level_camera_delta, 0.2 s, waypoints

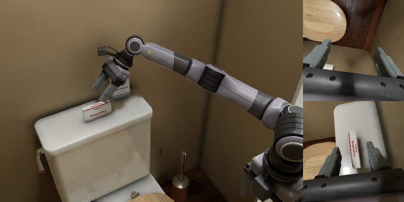R -179 729 884, -59 73 -35, -51 0 86, 56. L 227 589 353, 0 100 0, 49 0 -87, 94. Camera 835, 0 65 76, 100 0 0

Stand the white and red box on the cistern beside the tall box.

R496509497501499498500 L500500500
